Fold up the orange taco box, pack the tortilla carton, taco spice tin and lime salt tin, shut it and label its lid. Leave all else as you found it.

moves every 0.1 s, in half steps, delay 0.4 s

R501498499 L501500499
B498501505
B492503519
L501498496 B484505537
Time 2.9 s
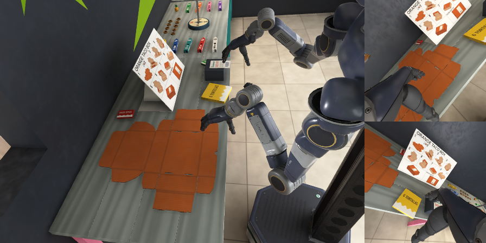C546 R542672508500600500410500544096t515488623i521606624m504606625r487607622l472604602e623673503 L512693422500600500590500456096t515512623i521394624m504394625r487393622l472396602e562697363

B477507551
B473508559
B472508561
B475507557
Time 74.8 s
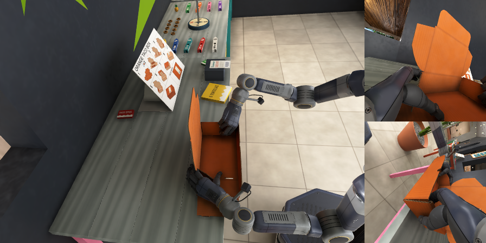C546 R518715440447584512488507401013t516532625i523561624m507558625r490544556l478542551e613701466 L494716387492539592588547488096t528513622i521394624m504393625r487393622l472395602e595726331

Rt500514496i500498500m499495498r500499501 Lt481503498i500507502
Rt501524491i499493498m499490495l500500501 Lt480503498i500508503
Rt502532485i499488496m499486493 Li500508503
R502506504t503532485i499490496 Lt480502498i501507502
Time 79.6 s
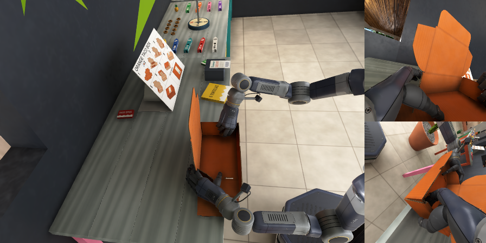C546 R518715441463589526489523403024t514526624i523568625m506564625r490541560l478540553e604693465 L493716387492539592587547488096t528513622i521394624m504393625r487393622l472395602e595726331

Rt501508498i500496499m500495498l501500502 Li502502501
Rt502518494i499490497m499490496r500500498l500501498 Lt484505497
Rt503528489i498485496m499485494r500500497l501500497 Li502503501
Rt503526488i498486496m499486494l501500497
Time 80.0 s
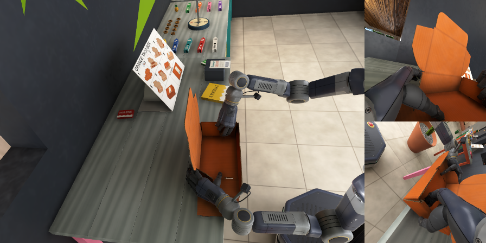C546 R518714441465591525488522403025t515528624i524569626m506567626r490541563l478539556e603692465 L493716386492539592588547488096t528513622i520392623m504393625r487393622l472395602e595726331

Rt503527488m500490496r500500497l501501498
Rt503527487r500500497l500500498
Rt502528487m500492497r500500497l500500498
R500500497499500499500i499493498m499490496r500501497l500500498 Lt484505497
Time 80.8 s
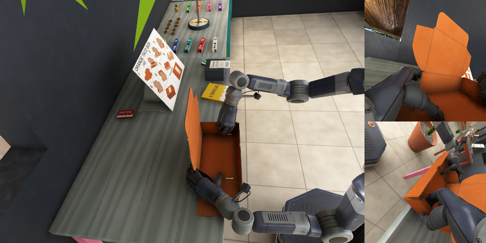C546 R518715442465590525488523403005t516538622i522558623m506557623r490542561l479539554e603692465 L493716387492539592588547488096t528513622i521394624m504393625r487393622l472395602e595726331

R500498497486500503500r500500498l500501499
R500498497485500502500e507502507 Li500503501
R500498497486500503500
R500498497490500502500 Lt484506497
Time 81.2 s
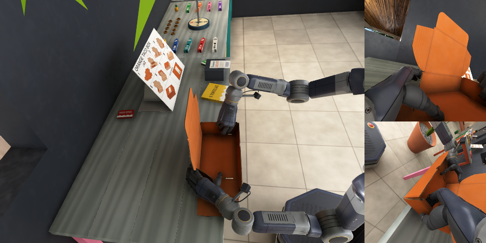C546 R518715442466591524488521403004t515538622i522558624m505557623r490543558l478540552e603692465 L493716387492539592588547488096t528514622i521393624m504393625r487393622l472395602e595726331

hold
Li501502501
hold
hold
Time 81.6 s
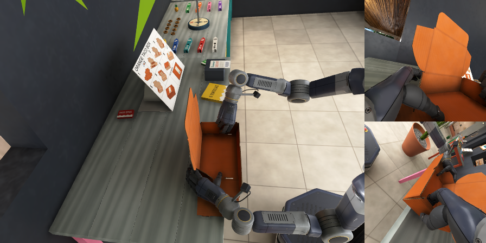C546 R518714442464592514488511401004t515539622i522558624m505557624r490543556l478541551e605693466 L493716387492539592588547488096t528514622i521394624m504393625r487393622l472395602e595726331

Lt484507496
Rt501523489i500493497m500490495 Li501503501
R500504494t501520491i500495498m501492496
R500510494501500501500t500518493i500496499m501493497 Li501503501
R500516494t500516494i500498499m500494498
R500522494501500499500t500515494m499495498
R498526496t500515494i500499499
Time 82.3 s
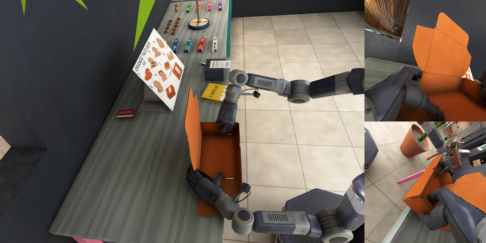C546 R518714442465593513488509401004t515538622i523558624m505557624r490543556l478541551e605693466 L493716387492539592588547488096t528514622i521394624m504393625r487393622l472395602e595726331

R500532497503498497500t502514495i499497499m500495498
R500536497 Li502502500
R501540496501500496500 Li502503500
R501544499t502515495i500499500 Li502503501
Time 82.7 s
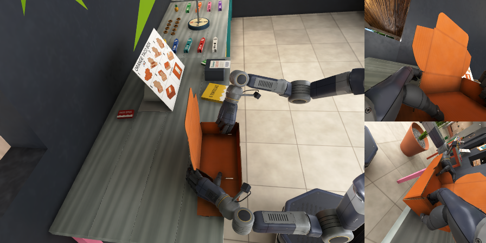C546 R518715442463592514487510401005t514537622i523558623m506556623r490543555l478541551e606693466 L493716387492539592588547488096t527513622i521394624m504393625r487393622l472395602e595726331

R501546499500500494500m500497499 Li501505502
Li501507503
R503544500
Li500506501
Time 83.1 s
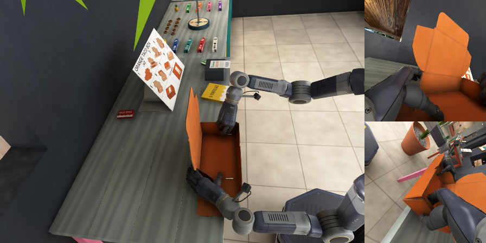C546 R518716441462591515487512401005t514535623i522556623m506555623r490543553l478541551e606694466 L493716387492539592587547488096t527513622i521396624m504393625r487393622l472395602e594726331

hold
Li500503500
Li500501500
R503544503t502515495m500499500 Li500499499
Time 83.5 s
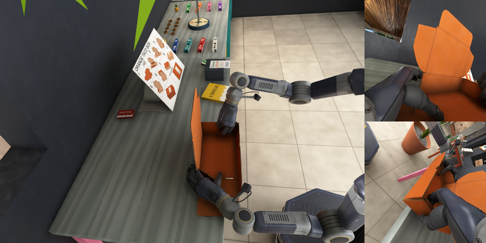C546 R517716441462591516487512402006t515534624i523556623m506554622r490543552l478541551e606694466 L493716386491539592587547489096t527513622i522398626m504393625r487393622l472395602e595726331

R503546503t502514495i500501500 Li500498499
R503550503t502513496m499500500 L500520508497502500500i500497499
R503552503t502513496 L500520508496502499500i501496498
R504556504498500493500t502513496i500501500 L500520508496502499500i501496498
R504558504t501513496m501500500 L500520508496502499500t486508496i501496498
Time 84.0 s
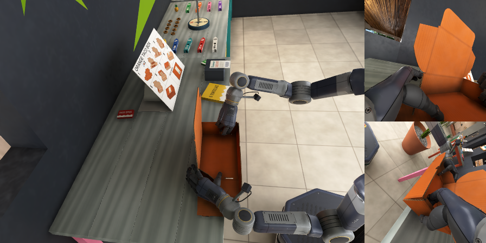C546 R517716441462591516488513402006t515534624i523556623m506554622r490543552l478541551e606694466 L493716387491538592587548489096t527513622i521400626m504393625r487393622l472395602e595726331

R506560505t501513496 Li501495498
Rt502514496 L499520507497502500500t486508496i500495498
Rt502514496m500501500 Lt487508496i500495498
Lt486508496i500495498
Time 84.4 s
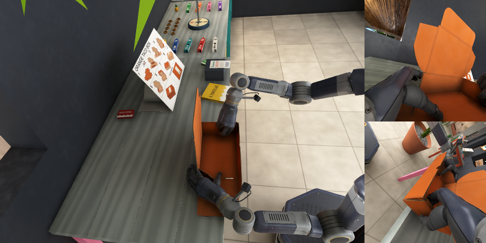C546 R517717440462591517488514402008t515532624i523557623m505554622r489542551l478541551e606694466 L494716387492539592588546489096t526512623i521398625m504393625r487393622l472395602e595726331

Ri500501500 Lt485507496i500495498
Li500497499
R496504504500500500500 L496504504500500500500t484507496i500499499
Lt484506496
Ri500499500m500499500 Lt488505497
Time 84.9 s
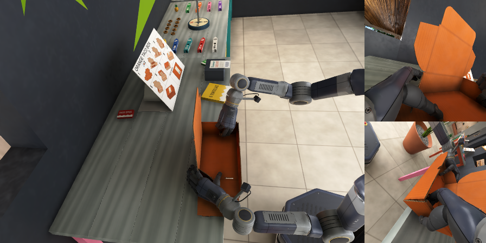C546 R517718440462591518488514402010t514531624i523558623m506555622r489542550l478541551e606694465 L494716386492539592589545488096t526511623i521395625m504393625r487393622l472395602e594726331

Lt488504497
Ri500499501 L500508500t488504498
R503518500496500496500 L500510500t488504498i501497499
R507544501494500495500 L501516501496500502500t487503498
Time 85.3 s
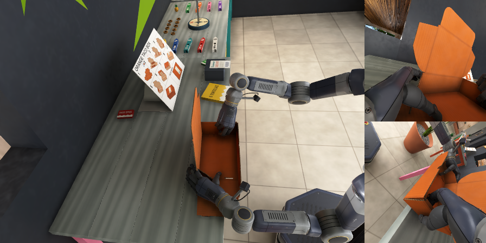C546 R517717441461590519488516402008t516534624i523558623m506556623r490543553l478541551e605694465 L493716387493539592589544489096t522513622i521396625m504393625r487393622l472395602e594726331

R511562502493502493500 L500522503494500503500
R513562504 L499522504i501497499
R510560507
R509558508494500492500 Lt486506497
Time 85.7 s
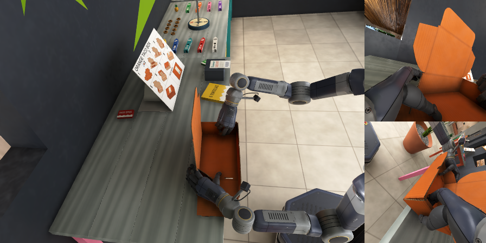C546 R517717441461590518488514402008t516533624i523557624m506555623r490543553l478541551e606694465 L493716387492539592589544489096t522512622i521396625m504393625r487393622l472395602e595726331

Rr501501505 Li500501500
hold
R496504504500500500500 L496504504500500500500
Lt485506496
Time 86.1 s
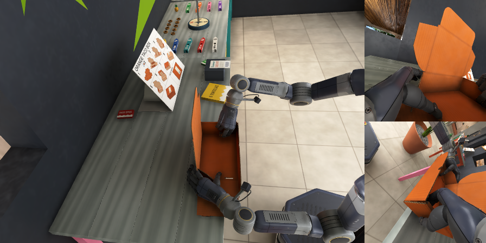C546 R517718439462591518488514402012t513529625i523557624m506554623r489542551l477541551e606695465 L494716386492540591589544489096t524510623i522392624m504393625r487393622l472395602e595726331

R499508501493500502500 L499506504499500501500t485504497
L501508501
R501512501 Lt487503497
Lt487503497
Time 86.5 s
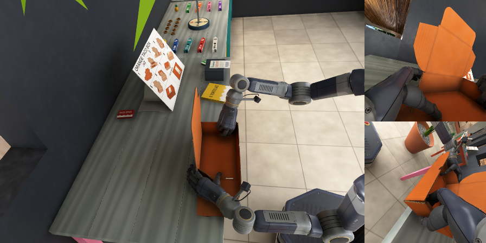C546 R517718440462590521488517402010t515531624i523557624m506554623r490543553l478541551e605694465 L494716387493539592590543489096t522512623i522394624m504393625r487393622l472395602e595726331

Lt487504497
Lt488504497
R503518503 L497512497
R506538505493500496500 L496518499496502504500
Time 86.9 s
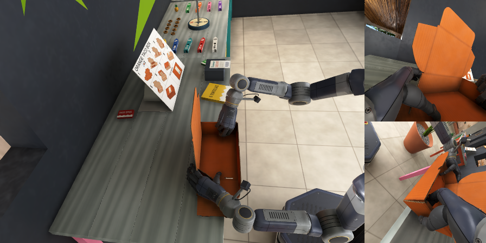C546 R517718440462590519488516402010t515531625i523557624m506554623r490543553l478541551e605695465 L494715387493540592590543489096t520511622i522394624m504393625r487393622l472395602e595726331

R509556508491502495500 L496524499t488505497
R510560510 L494524500494500503500t487505497
Lt486506497
R509556511494500492500
hold
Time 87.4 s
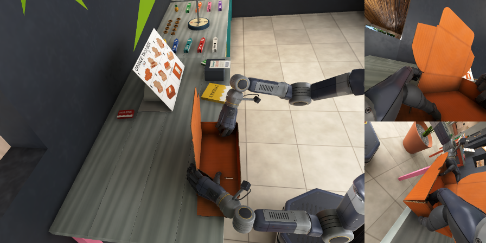C546 R517718440460590518488514402012t515529625i523557624m506554623r489543552l478541551e606695465 L494716387493540591589544488096t522510623i522394624m504393625r487393622l472395602e595726331

hold
hold
hold
Lt483506497
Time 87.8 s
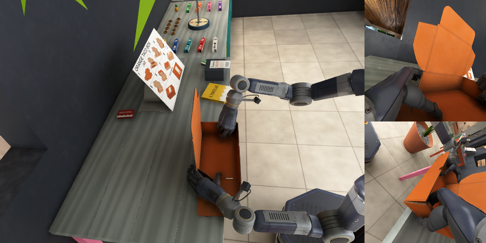C546 R517719439461590519488516402013t514528625i523557624m506554623r488542551l477541551e606695464 L494716387492541591589544488096t525510623i522394624m504393625r487393622l472395602e595726331

Lt482506497
hold
Lt482504496
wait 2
Lt482505497
Rl500501500 Lt483505497
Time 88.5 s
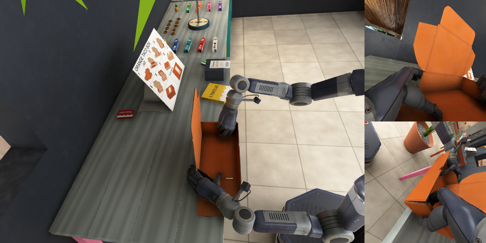C546 R517719439462590519488516402013t514528625i523557624m506554623r488542551l477541551e605695464 L494716386493541591589544488096t525510624i522394624m504393625r487393622l472395602e594726331

Lt484505497
Lt485505497
L496518507t486505497
Lt486505497
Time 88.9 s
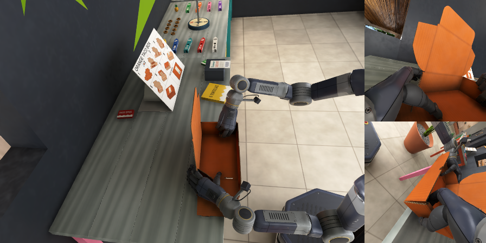C546 R517719440462590519488516402013t514528625i523557624m506554623r488542551l477541551e605695464 L494716387492541591589544488096t525510623i522394624m504393625r487393622l472395602e594726331

Lt487505497
Lt488505497
hold
Lt487505497
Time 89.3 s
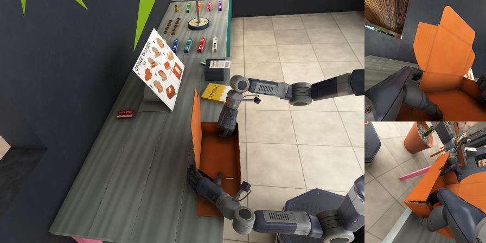C546 R517719439462590519488516402013t514528625i523557624m506554623r488542551l477542550e605695464 L494716386493541591589544488096t526511623i522394624m504393625r487393622l472395602e594726331

hold
hold
hold
hold
hold
Lt487506497
hold
hold
hold
hold
hold
Lt486506497
hold
Lt486507497
hold
hold
Lt487507497
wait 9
Lt488507496
hold
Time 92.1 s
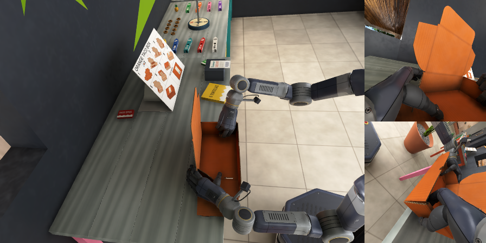C546 R517719439462590519488516402013t514528625i523557624m506554623r488542551l477542550e606695464 L493716386492541591589544488096t527511623i522394624m504393625r487393622l472395602e594726331

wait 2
Lt489507497
hold
Lt490506497
Lt490505497
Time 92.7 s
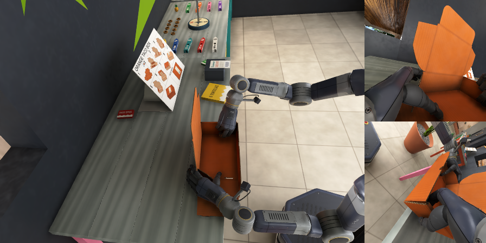C546 R517719440462590519488516402013t514528625i523557624m506554623r488542551l477542550e606695464 L493717387492541591589544488096t527511623i522394624m504393625r487393622l472395602e594726331

Lt488505497
Lt487506497
Lt487507497
Lt486507497
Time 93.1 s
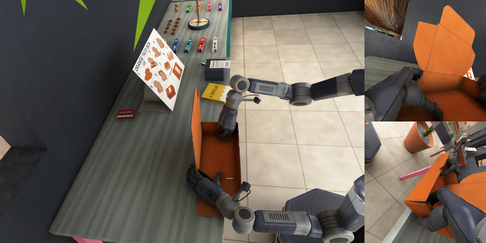C546 R517719440462590519488516402013t514528625i523557624m506554623r488542551l477542550e606695464 L493717387492541591589544488096t527510623i522394624m504393625r487393622l472395602e594726331

hold
Lt485507497
R508548512t502506500i501503502m500506503r501498515l502497507 L497512506497500497500
R508538512488502495500t502507500r501498517 L496506504497500489500t484507497
R506528514t503508499i501503501r501499518 L494500503497498483500t484506497
R505518513491502497500t503510498i502505501r501501509 L494496500496498480500t484505497
R503508511494500500500t503508498i502507501m500502500r501500508l501500502 L495492490497498486500
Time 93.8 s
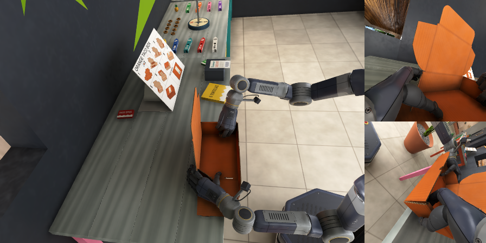C546 R517719440462590519488516402013t514528625i523557624m506554623r488542551l477542550e606695464 L494717387492541591589544488096t526510623i522394624m504393625r487393622l472395602e595726331

R503498508494500500500i502507502r501500507 L496490477498500493500t491502498
R503490506494502500500t503504498i501509501m500504499r500498506 L496488466t495501499
R502486504492502500500i500504500m500503500r500497504l500500501 L496486463t498501499
R502482504492500500500t501501498i499503499m500505500 L497486462t502500500
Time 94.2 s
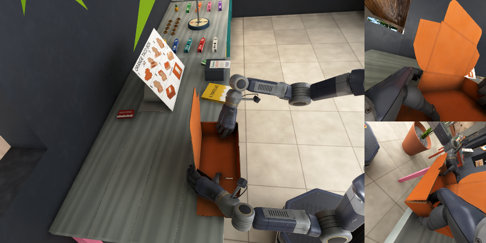C546 R517719440463592516488512401015t514529625i523558624m506560625r490542567l478539557e606695465 L493716387496543590594533488096t515513622i522394624m504393625r487393622l472395602e593726331

R503482503490500502500i499501500r500497501 L497486462t505499501
R503462500490500502500t499501498i500502500m500505500r500497500 L499488466497500500500t506498503
R500426497492500500500t498501499r500498497 L503490470493498496500t505498502
R491420478491500495500t497502499i500502500r500499495 L505492474488498495500t503499501
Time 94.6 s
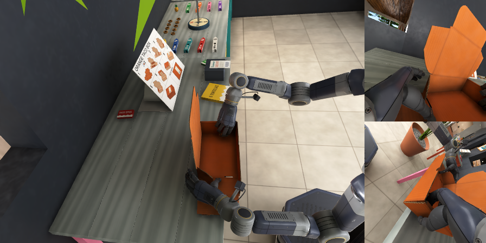C546 R517717441463592513488509401022t516528625i524567626m506564625r490542572l479539559e606695465 L492713381498544590595529488096t507515620i522394624m504393625r487393622l472395602e591725330

R474452449492500482500r500499495 L505494474487500493500t502499501
R465498432494500478500r500501497 L505492477488500492500t501499501
R466536430496500480500t500499501r500501497 L503494476490498493500
R478564441498500487500t500498501r500500498e480494463 L505492477488498495500
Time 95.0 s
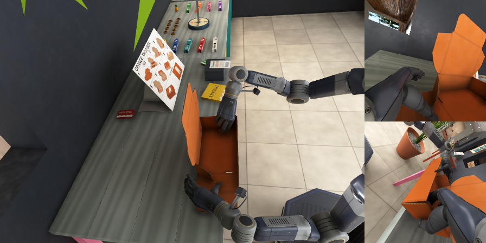C546 R517707441463593507488503401033t517521624i524569625m506569625r490540573l479539560e604691466 L492711373498546589595528488096t514513622i522394624m504393625r487393622l472395602e589724328

R490580458r500500498 L506490479488498495500
R499578477 L508492477487500493500
R503566491 L506492476487500493500
R503544497 L504492481491498495500
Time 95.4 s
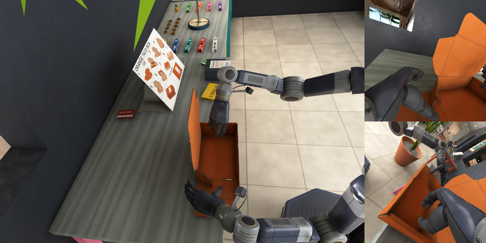C546 R511705427477597503488500401029t515526623i524570625m506570625r490540568l479539560e593681458 L492710367499554584597521487096t515512623i522394624m504393625r487393622l472395602e587723327

hold
Ri501504502
Ri501505502
Ri501506502
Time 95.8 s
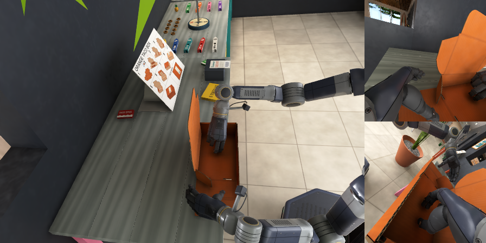C546 R509719420479598502488499401030t515524624i523568624m506570625r490540566l479539560e593686454 L493708361501562579598515486096t515512623i522394624m504393625r487393622l472395602e584722325

Ri502507502
R503532506
Ri502508502 L497502500
Ri502509503
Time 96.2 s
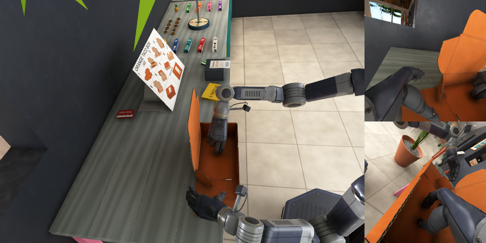C546 R509719420478597501488498401030t515523624i523566624m506570625r490540566l479539560e593686453 L494708360502563578598514487096t515512623i522394624m504393625r487393622l472395602e583722324

Rt501500501
Ri502510503
Ri502511503
hold
Ri502512503
Ri502513502
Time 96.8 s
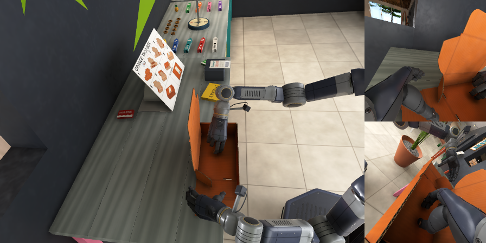C546 R509719420478597501488498401029t515524625i523567625m506570625r490540566l479539560e593686453 L493708360502563578598514487096t515512623i522394624m504393625r487393622l472395602e583722324

hold
Rt500499499i502514502
Ri502514502
Ri502515502
Rt500499500
hold
R503532503i502516502
hold
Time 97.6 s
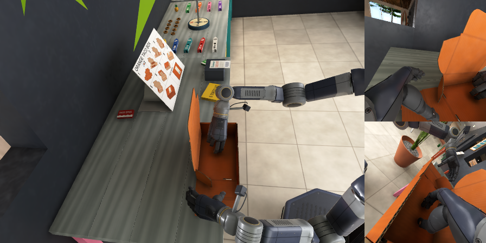C546 R509719420478597500488498401029t515524624i523567625m506570625r490540566l479539560e593686453 L493708360502563578598514487096t515512623i522394624m504393625r487393622l472395602e583722324

Ri503516503
Rt500500501i503516503
Ri503517503
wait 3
Ri503518501
hold
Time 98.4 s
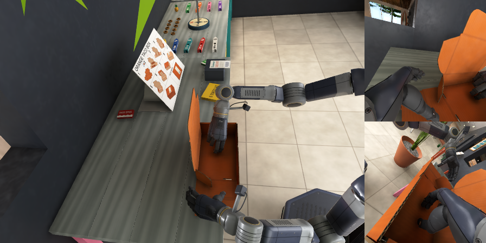C546 R509719421478597500488497401030t515524625i524568625m506570625r490540566l479539560e593686454 L493708360502563578598514487096t515512623i522394624m504393625r487393622l472395602e583722324

Rt500500499
hold
hold
Rt500499500
Ri503518502
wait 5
Ri502518503
Ri502517503
hold
L497502500
hold
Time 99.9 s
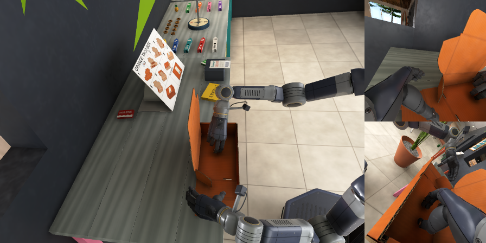C546 R509719421478597500488497401031t515524624i524569625m506570625r490540566l479539560e593686454 L493708360502563578598514487096t515512623i522394624m504393625r487393622l472395602e583722324

Ri503518501
hold
Ri503519501
hold
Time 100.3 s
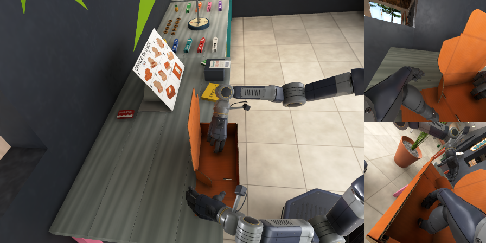C546 R509719421478597500488497401031t515524624i523569626m506570625r490540566l479539560e593686454 L493708360502563578598514487096t515512623i522394624m504393625r487393622l472395602e583722324

hold
hold
hold
hold
Ri503519502
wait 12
Ri503520501
hold
hold
Ri503519502
hold
hold
hold
hold
Lr500503501
Li501500501m501500500r500524499l501513505
Li502500501m502500500r501558481l504543504
Ri503518502 Lm502500500r502559455l507562480
Lr502536451l505548456
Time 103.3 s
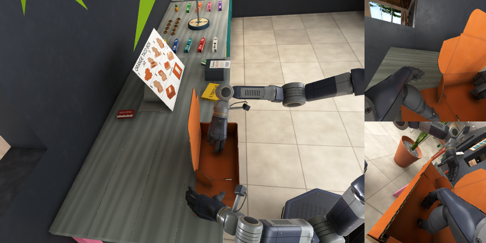C546 R509719421478597500488497401031t515524624i524570625m506570625r490540566l479539560e593686454 L493708361502563578598514487096t515512623i522394624m504393625r487393622l472395602e583722324

Lr501510469l503521458
Ll500502477
Lr501500498l501500495
L511504497496500499500t500499500i500503501m500501500r501499495l501499497
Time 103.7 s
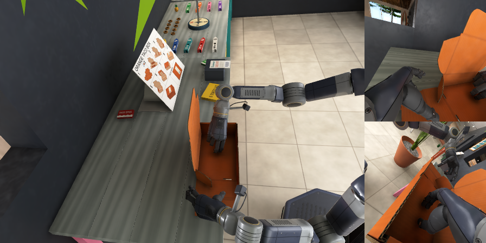C546 R509719421478597500488497401031t515524624i524570625m506570625r490540566l479539560e593686454 L493708361502563578598514487096t515512623i523394624m506393625r489457590l477453595e583722324

L545510484486500492500t500494502i500506502m500504501l501499497
Ri503518502 L576514477477498487500t500496501i500504501m500505500l500499498
L581516483475498485500t500491502i500505501m500503500l500500499
L568514500478500485500t500499500i501500500m500499500
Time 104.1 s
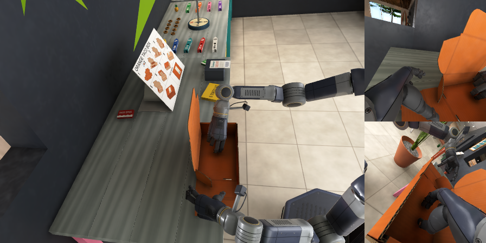C546 R509719421478597500488497401031t515524624i524570625m506570625r490540566l479539560e593686454 L493708360502563577598514487096t515512623i524394624m506393625r490460570l479462562e583722324

L537508537487500491500i500499500m500501500
Ri503517502 L501504566
L467502568t500502500
L453500563
